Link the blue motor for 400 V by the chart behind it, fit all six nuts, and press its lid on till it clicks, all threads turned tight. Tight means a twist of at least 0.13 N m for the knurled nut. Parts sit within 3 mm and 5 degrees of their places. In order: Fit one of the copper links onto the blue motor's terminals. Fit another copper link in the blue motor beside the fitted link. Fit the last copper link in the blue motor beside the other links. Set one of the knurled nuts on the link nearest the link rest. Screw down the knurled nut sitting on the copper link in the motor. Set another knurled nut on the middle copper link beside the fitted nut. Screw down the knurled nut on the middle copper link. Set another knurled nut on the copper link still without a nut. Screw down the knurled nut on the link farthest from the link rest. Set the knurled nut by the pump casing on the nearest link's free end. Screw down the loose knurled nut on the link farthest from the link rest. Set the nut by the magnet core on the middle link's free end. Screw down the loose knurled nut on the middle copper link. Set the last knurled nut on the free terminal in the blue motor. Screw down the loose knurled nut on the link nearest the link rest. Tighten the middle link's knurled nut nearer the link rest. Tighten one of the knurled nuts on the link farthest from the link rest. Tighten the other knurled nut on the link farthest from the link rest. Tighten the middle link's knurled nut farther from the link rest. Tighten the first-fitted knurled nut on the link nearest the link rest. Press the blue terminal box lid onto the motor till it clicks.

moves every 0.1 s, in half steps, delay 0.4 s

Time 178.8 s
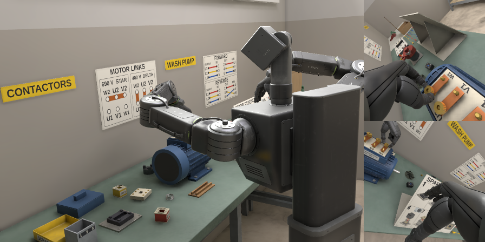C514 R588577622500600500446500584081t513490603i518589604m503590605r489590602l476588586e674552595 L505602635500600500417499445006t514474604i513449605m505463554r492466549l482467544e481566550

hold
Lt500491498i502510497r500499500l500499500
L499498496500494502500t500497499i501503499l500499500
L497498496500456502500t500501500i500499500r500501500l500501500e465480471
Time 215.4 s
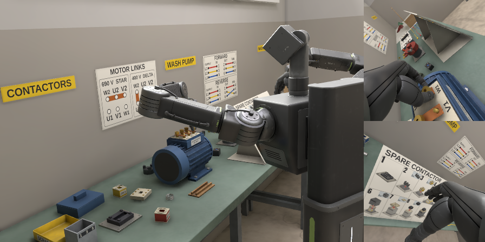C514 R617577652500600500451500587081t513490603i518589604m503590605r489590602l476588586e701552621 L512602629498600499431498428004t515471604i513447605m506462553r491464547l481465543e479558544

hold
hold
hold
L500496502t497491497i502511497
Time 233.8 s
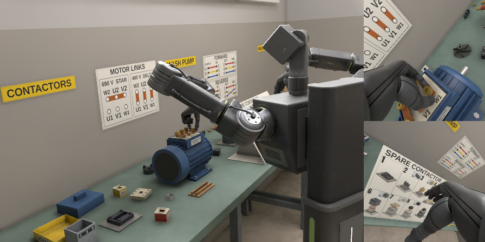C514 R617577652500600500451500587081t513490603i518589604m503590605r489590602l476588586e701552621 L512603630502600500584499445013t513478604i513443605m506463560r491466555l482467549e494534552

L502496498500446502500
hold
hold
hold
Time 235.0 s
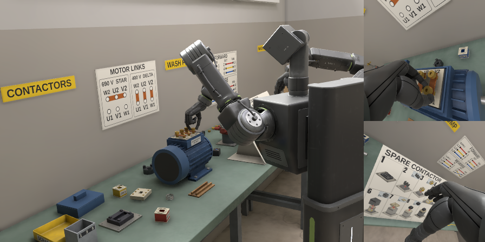C514 R617577652500600500451500587081t513490603i518589604m503590605r489590602l476588586e701552621 L512602630499600500599501514008t513474604i513445605m506463562r491466555l482467550e517523568

L501500496500632500500t501487496i502511497m500500497e380544411
L501498496500636500500r500500497e350590403
L499498496500638500500i502512496m500500497l501500498e348624403
L495498497502636500500t500490497r500500498
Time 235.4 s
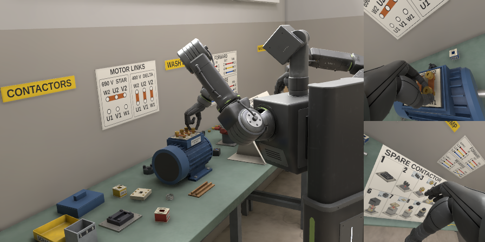C514 R617577652500600500451500587081t513490603i518589604m503590605r489590602l476588586e701552621 L512602630500600500595500468006t514473604i513447605m506463561r491466554l482467549e512522561

L495498497502636500500m500500497r500500498l500500498
L498498498502636500500r500500498l500500498
L498498498502636500500
L498498500504636499500m500500498r500500498l500500498
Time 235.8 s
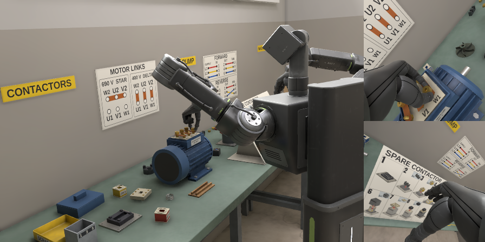C514 R616577652500600500451500587081t513490603i518589604m503590605r489590602l476588586e701552621 L512602630500600499545499411005t514472604i513447605m506463558r492466552l483467547e489537546

L498498500504636497500
L498498500504636497500
L500498500502638498500m500500498r500499498l500499499e499554563
L500498500502638498500e514532583
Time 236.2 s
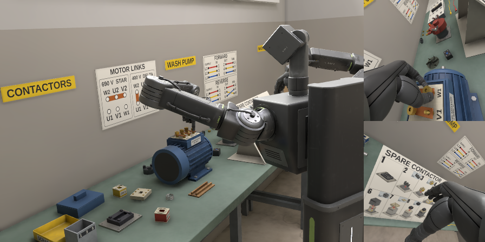C514 R617577652500600500451500587081t513490603i518589604m503590605r489590602l476588586e701552621 L512602630499600498480498402005t514472604i513447605m506463556r492467550l482467545e480550538

L502496500501632496500
L502496500501596496500
Lt497489496r500499499l500499500
hold
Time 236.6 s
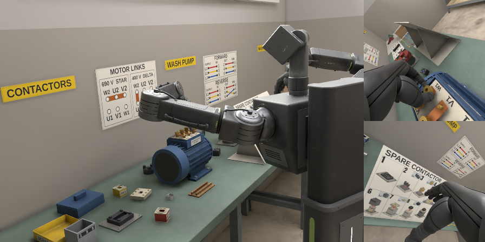C514 R617577652500600500451500587081t513490603i518589604m503590605r489590602l476588586e701552621 L512602630498600500418498443005t515472604i513447605m506463554r492466548l482466543e479559546

L502498498498506500500
hold
hold
hold
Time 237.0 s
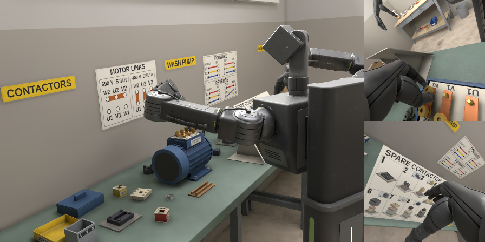C514 R617577652500600500451500587081t513490603i518589604m503590605r489590602l476588586e701552621 L512602630500600501402500482005t514472604i513447605m506463553r492465547l482465543e482561554

Lt499494498i501506498
L502498498500494500500t499500500i500501500
L502498498500458502500t500501500i500499500
L500498498500416502500t500501500i500498500e483480438
L500500498500384500500t500502500i500497500
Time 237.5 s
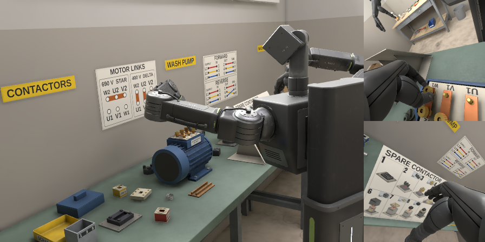C514 R617577652500600500451500587081t513490603i518589604m503590605r489590602l476588586e701552621 L512602630500600500402500482005t514472604i513447605m506463553r492465547l482465543e482561555

L501498496502370498500e490454419
L501498496504366497500
L503496495504364497500t499502500m500501504r500500503l500500501
L504496497504364497500t499502500m500501506r500501503l501502505e521430477
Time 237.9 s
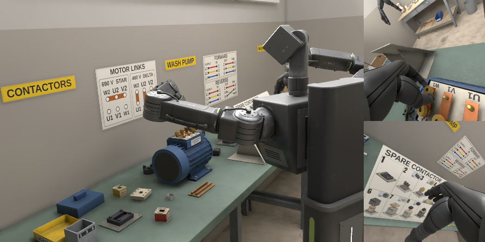C514 R617577652500600500451500587081t513490603i518589604m503590605r489590602l476588586e701552621 L512602630498600500414498448009t514475604i513445605m506463553r492465547l482465543e480559547

L504496497504364497500t499502500m499501506r500501506l500501504
L504496499504364499500m499500505r500500504l500501502
L502496500504362499500i500499500m500500502r500500503l500501502
L500496500502362502500m500500502r500500502l501501502e558442578
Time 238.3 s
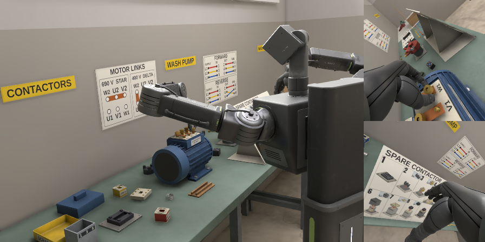C514 R617577652500600500451500587081t513490603i518589604m503590605r489590602l476588586e701552621 L512603629499600499474499403011t513477604i513444605m506464556r492465549l482466545e481549538

L498498500502362502500e574436592
L500498500500362502500r500500502l500500502e602422600
L500498498500362502500m500499501l500500501e631414604
L502496498499360504500e647424602
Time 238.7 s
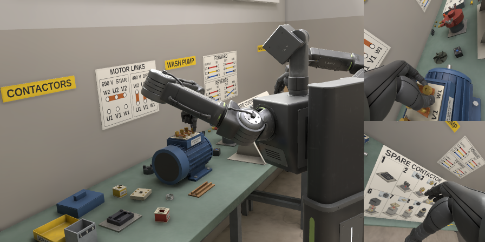C514 R617577652500600500451500587081t513490603i518589604m503590605r489590602l476588586e701552621 L512603629501600499540499408012t513478604i513443605m505464561r492466553l482467548e487539545

L501496496501366504500e627456592
L502496498501404504500
L502498498500446502500
hold
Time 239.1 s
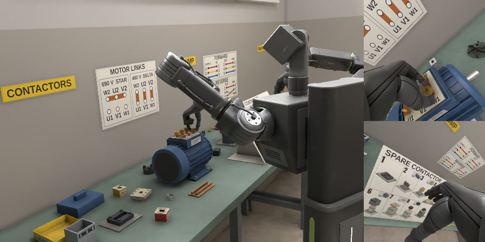C514 R617577652500600500451500587081t513490603i518589604m503590605r489590602l476588586e701552621 L512603630501600500592499462012t513478604i513443605m505464562r492466555l482468550e505526560

hold
hold
hold
L502498498t500495500i500503500
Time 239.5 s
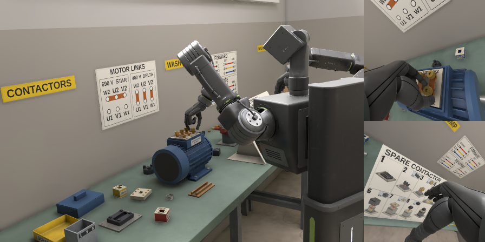C514 R617577652500600500451500587081t513490603i518589604m503590605r489590602l476588586e701552621 L512602630499600501599501512013t513478604i513443605m505463562r492466555l482468550e515524568

hold
L499498496500502500500i500504500
L499498496500510500500t500496500i500504500
L497498496500544500500t499496500
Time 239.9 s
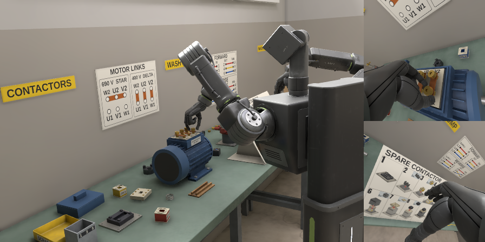C514 R617577652500600500451500587081t513490603i518589604m503590605r489590602l476588586e701552621 L512602630499600501599501513012t513477604i513443605m505463562r492466555l482468550e516524568

L498498498500584500500t500498499i500502499e462490447
L499500496500616498500t500493498i501506498m500500499r500500499l500499499e428504424
L499500496500632500500t501488496i502510497m500500497r500500497l501500498e394536411
L501500496500636500500t500487496i502510497e360582404
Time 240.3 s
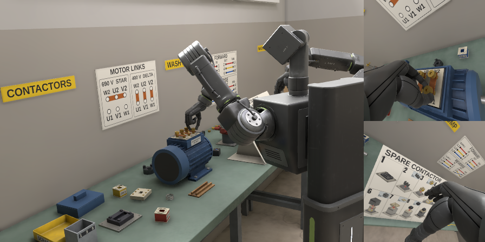C514 R617577652500600500451500587081t513490603i518589604m503590605r489590602l476588586e701552621 L512602630499600500599501510006t513473605i513446605m505463562r492466555l482468550e515523567

L499500496500638500500t499488496i501511497m500500497l501500498e360610404
L495498497502636500500m500500497r500500498l500500498
L495498497502636500500i501512496r500500498
L495498497502636500500m500500497r500500498l500500498
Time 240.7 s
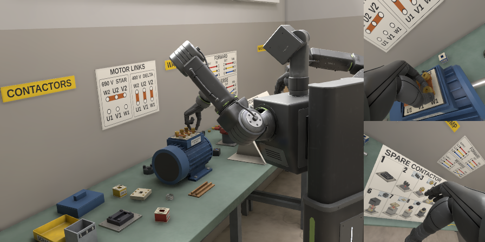C514 R617577652500600500451500587081t513490603i518589604m503590605r489590602l476588586e701552621 L512602630500600500587500450004t514472604i513447605m505463560r492466554l482467548e500527554

L496498499502636500500
L496498499504636499500m500500498r500500498l500499498
L496498501504636497500m500500498r500500498
L496498501504638497500e486568539
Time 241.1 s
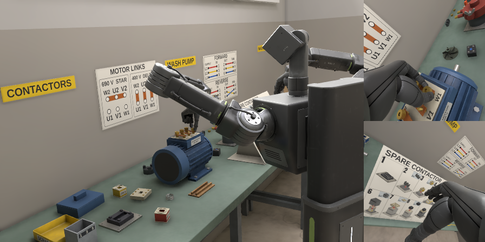C514 R617577652500600500451500587081t513490603i518589604m503590605r489590602l476588586e701552621 L513602630500600498518498402004t514471604i513447605m506463557r492466551l482467546e484543540

L498498500501638496500t498489496m500499498r499499498l500499499
L500498500501638496500e512538583
L500498502501632496500
L502498502501596496500
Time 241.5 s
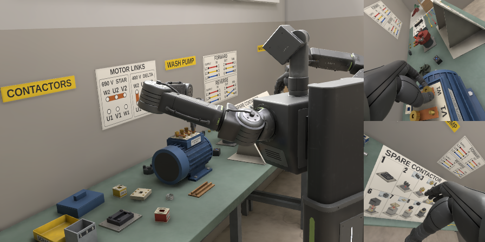C514 R617577652500600500451500587081t513490603i518589604m503590605r489590602l476588586e701552621 L512602629498600499445498417004t515472604i513447605m506463554r492466549l482466544e479555540

L502498502501554496500
hold
Lt496488496i502511497r500499499l500499499
hold
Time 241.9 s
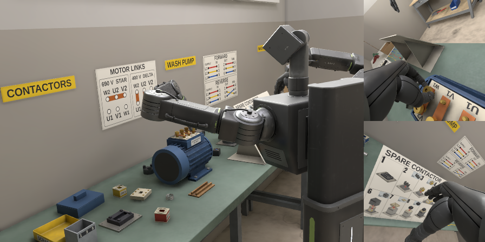C514 R617577652500600500451500587081t513490603i518589604m503590605r489590602l476588586e701552621 L512602630498600500405498468005t515472604i513447605m506462553r491465548l482465543e481561553

L502498500
Lt499494498i501506498
Lt501500500i499500500r500501501l500501501
L502498500500478500500t501501500i499499500
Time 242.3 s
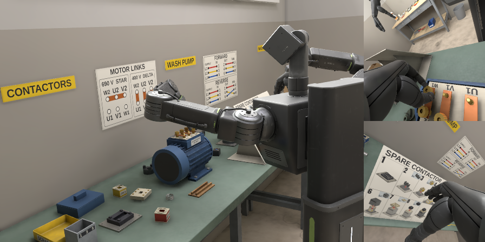C514 R617577651500600500451500587081t513490603i518589604m503590605r489590602l476588586e701552621 L512602630500600501402500482005t514473604i513448605m506462553r491464547l482465543e482561555

L502500498500438500500t501501500i500498500e487480453
L500500498500398500500t500501500i500498500
L499498496500376500500t500501500i500498500
L501496496502366498500i500499500e494450422
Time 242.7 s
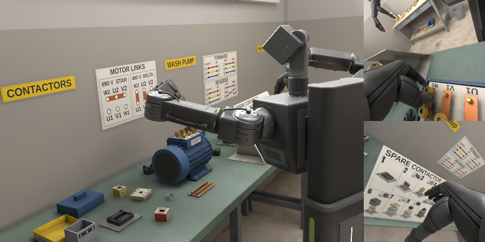C514 R617577652500600500451500587081t513490603i518589604m503590605r489590602l476588586e701552621 L512602630500600501402500480008t515475605i513447605m506462553r491465548l481465543e482561555

L501496496504364497500t499502500m500501503r500500502l501500501
L504496497504364497500t499502500i500499500m500501506r500500503l501501503e519430463
L504498497504366497500m500500505r500500503e519448489
L504496497504364497500t499501500m500500504r500500503l500501503
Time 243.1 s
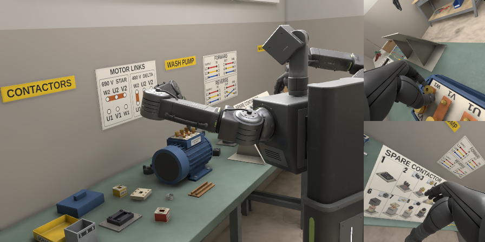C514 R617577652500600500451500587081t513490603i518589604m503590605r489590602l476588586e701552621 L512603630498600499425498434010t515476605i513445605m506462553r491465548l481465543e479555543

L502496500504362499500t499501500m500501503r500500503l500501503
L500496502504362501500t499501500m500501503r500500502l500501503
L500496500502362502500m500500502r500500502e561440586
L500498500502362502500e587424596
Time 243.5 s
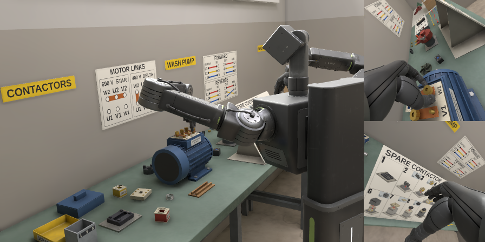C514 R617577652500600500451500587081t513490603i518589604m503590605r489590602l476588586e701552621 L512603629499600498492498400012t514477605i513443605m506463558r491465551l482466546e482546538

L500498498500362502500m500499501e624404601
L500498498501360504500r500501501l501500501e649406603
L500494498499360504500e652428599
L502494498501384504500i500499500e617462582
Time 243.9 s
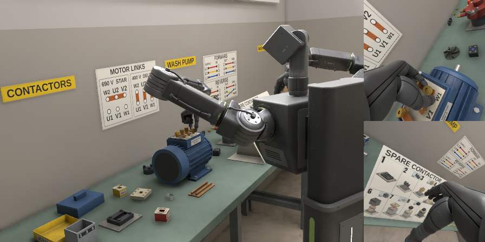C514 R617577652500600500451500587081t513490603i518589604m503590605r489590602l476588586e701552621 L512603630501600500571499429012t513478605i513443605m506464561r492465554l482468549e491536550

L502494498500426502500
hold
hold
hold
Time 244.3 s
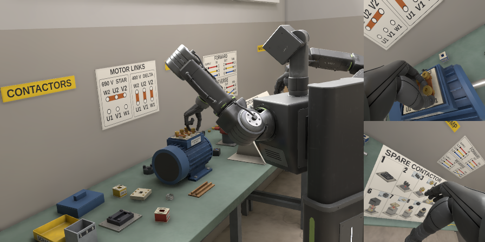C514 R617577652500600500451500587081t513490603i518589604m503590605r489590602l476588586e701552621 L512603630500600500599500489013t513478605i513443605m506463562r492466555l482468550e513523565

L502500498
hold
hold
Lt500495500i500504500
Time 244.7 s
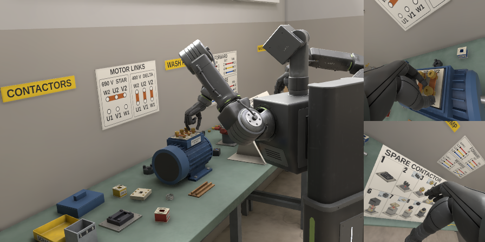C514 R617577652500600500451500587081t513490603i518589604m503590605r489590602l476588586e701552621 L512602630500600501599500512013t513478605i513443605m506463562r492466555l482468550e517523568

hold
Lt500495500i500504500
L499500496500508500500t499495500i500504500
L498500498500544500500i500499500
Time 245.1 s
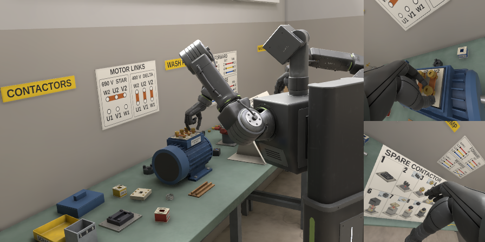C514 R617577652500600500451500587081t513490603i518589604m503590605r489590602l476588586e701552621 L512602630500600500599500512013t513478605i513443605m506463562r492466555l482468550e517523568

L497500496500586500500t500497499i500503499e460490447
L497500496500616500500t501493497i501508497m500500499r500500499l500499499e422508423
L499498494500632500500t501488495i502513496m500500497r500500497l500500498e384544410
L501498496500636500500e352592403
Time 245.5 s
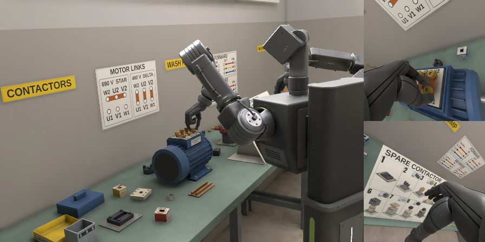C514 R617577652500600500451500587081t513490603i518589604m503590605r489590602l476588586e701552621 L512602630500600500600500509006t513473605i513446606m506463562r492466555l482468550e516523567

L499498496502638500500m500500497l501500498e352624403
L495498497502636500500t498490497m500500497r500500498l501500498
L495496497502636502500r500500498
L495496497502636502500m500500497r500500498l500500498
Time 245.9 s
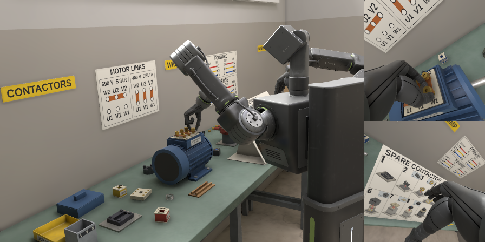C514 R617577652500600500451500587081t513490603i518589604m503590605r489590602l476588586e701552621 L512603630500600499586500449004t515472604i513447605m506463560r492466553l482467549e500527554

L496496499504636499500
L496498499504636497500m500500498r500500498l500500498
L496498501504636497500m500500498r500500498
L496498501504636497500
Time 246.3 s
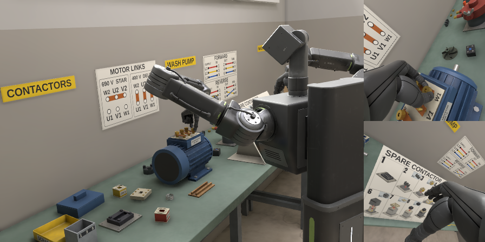C514 R617577652500600500451500587081t513490603i518589604m503590605r489590602l476588586e701552621 L513603630500600498526498403004t514471604i513447605m506463557r492466551l483467547e483544540

L498496502502638498500e500556565
L498498502501638496500m500499499r500499499l500499499e515536585
L500496502501632496500
L502496500501596496500
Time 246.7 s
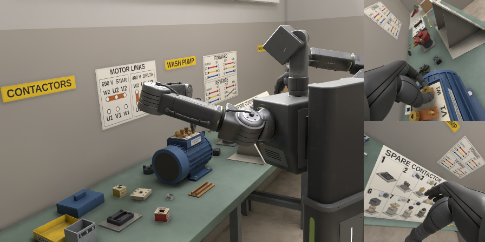C514 R617577651500600500451500587081t513490603i518589604m503590605r489590602l476588586e701552621 L512603629498600499444498417004t515472604i513447605m506463554r492467549l482467544e479556540

L502496500
L502496500500522498500
Lt496489496r500499499l500499499
hold
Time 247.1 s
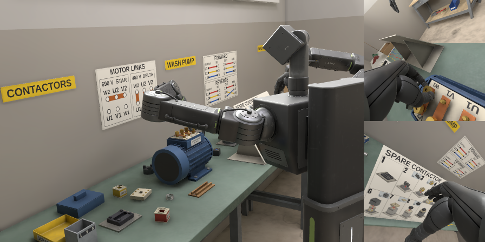C514 R617577652500600500451500587081t513490603i518589604m503590605r489590602l476588586e701552621 L512603630499600500405499468005t516472604i513447605m506462553r492466548l482466544e481561553

hold
Lt498494498i501506498
L502498500500502500500t501500500i500499500r500501501l500501501
Lt500501500
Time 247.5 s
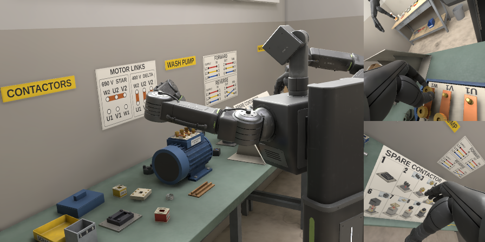C514 R617577652500600500451500587081t513490603i518589604m503590605r489590602l476588586e701552620 L512603630500600500401500483005t515472604i513448605m506462553r492465547l482466543e482562555

L502492500500498500500t500501500i500498500
L502460500500482500500t499502500i500498500e500478488
L500428498500468500500t499502500i500497500e501462478
L502430498500470500500t498506500i500497500m500501503r500500502l500500501
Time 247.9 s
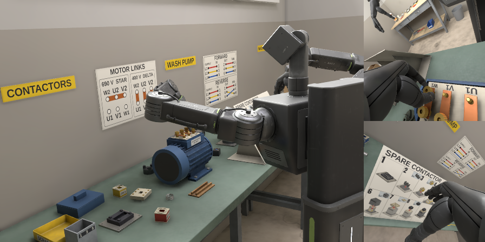C514 R617577652500600500451500587081t513490603i518589604m503590605r489590602l476588586e701552620 L512603630500600500401500484007t516474605i513446605m506462553r492466548l482466543e482562556

Lt498505500i500497500m500502506r500499504l501501503
L500484498500492500500t498504500m499502506r500500504
Lm499500505l501501504
Lm500500504l500500503
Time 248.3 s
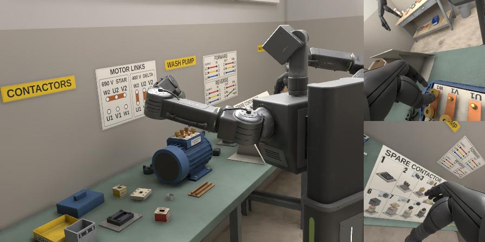C514 R617577652500600500451500587081t513490603i518589604m503590605r489590602l476588586e701552621 L512594630499600500404500472012t515477605i513443605m506462553r492466548l482466544e482557553

Lt499500500m500500502r499500502
R501494496 L501494496m500500502
R502486498e498486502 L502484498r500500502l500500501e500488500
R500470498e498470502 L502470498r500500502e500472502
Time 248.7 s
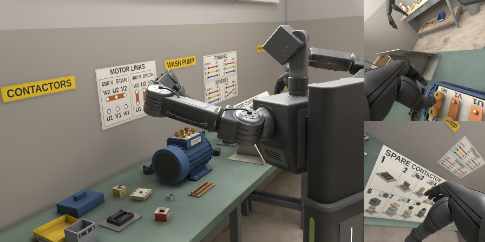C514 R617577652500600500451500587081t513490603i518589604m503590605r489590602l476588586e701552621 L512593630500600500405499469016t513480605i513441605m505464560r492466552l482468548e482556552

R500454498e498454502 L502454498e500456502
R499440496e498442500 L502440498e502446502
R501434496e498438498 L500434498e502442502
R502436498e498440500 L500436498e502442502
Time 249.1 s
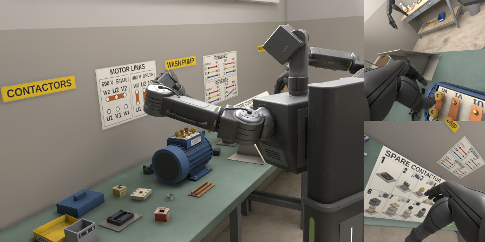C514 R617575652500600500451500587081t513490603i518589604m503590605r489590602l476588586e701550621 L512590630500600500405500468016t513480605i513441605m505464562r492466555l482467550e482555552

R500438498e498440500 L500438498e500444502
R500442498e498442500 L500442498e500444502
R500444498e498444500 L502444498e500446500
R502446498e500446500 L501448496e500448500
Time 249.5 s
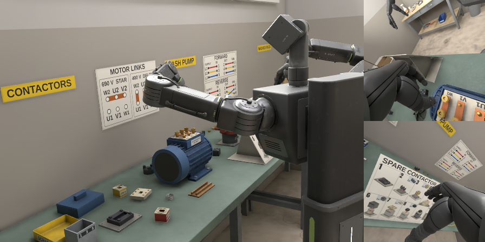C514 R617563652500600500451500587081t513490603i518589604m503590605r489590602l476588586e701541620 L512579630500600500405500468016t513480605i513441605m505464562r492466555l482467550e482546552

R502446498e500446500 L501448496e500448500
R501446496e498446500 L499446496e500448500
R499448496e498446502 L500448498e500450502
R499452496e500448502 L500452498e500450502
